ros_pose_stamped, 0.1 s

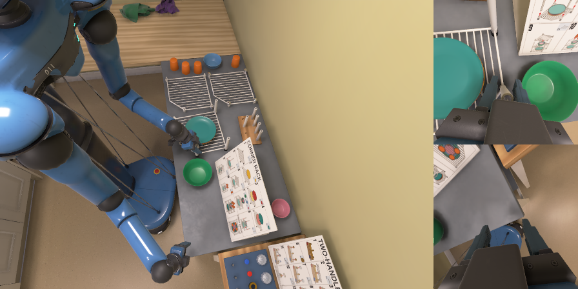R 410 -417 900, 27 27 -92, -4 -96 -29, 64. L 418 83 900, 50 0 -87, 1 -100 0, 32. Base. Camera 467 -425 1997, 4 44 -90, 100 6 7
right_pose: {position: {x: 0.4102, y: -0.4174, z: 0.9003}, orientation: {x: -0.980, y: 0.041, z: -0.132, w: 0.144}}
right_gripper: {position: 0.0640}
left_pose: {position: {x: 0.4182, y: 0.0830, z: 0.8996}, orientation: {x: -0.966, y: -0.003, z: -0.258, w: 0.001}}
left_gripper: {position: 0.0321}
base: {forward: 0.0000, left: 0.0000, turn_left: 0.000}

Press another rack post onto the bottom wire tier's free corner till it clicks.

right_pose: {position: {x: 0.4099, y: -0.4173, z: 0.9004}, orientation: {x: -0.980, y: 0.041, z: -0.132, w: 0.144}}
left_pose: {position: {x: 0.4193, y: 0.0837, z: 0.9386}, orientation: {x: -0.966, y: -0.003, z: -0.258, w: 0.001}}
